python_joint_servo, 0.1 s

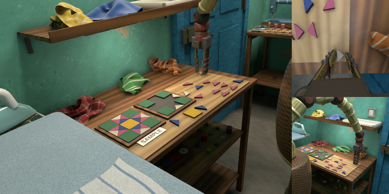R joints 11 45 29 68 0 38 -109, 695 -129 794, 0 0 -100, 99 14 0, 35. Torso joints 261. Camera -150 893 1273, 72 -54 -43, -63 -77 -9
arm.servo_j([0.193, 0.777, 0.506, 1.192, 0.003, 0.658, -1.903])
arm.gripper.move(0.035)
torso.move(0.261)

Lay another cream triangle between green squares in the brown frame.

arm.servo_j([0.193, 0.784, 0.491, 1.203, 0.003, 0.656, -1.903])
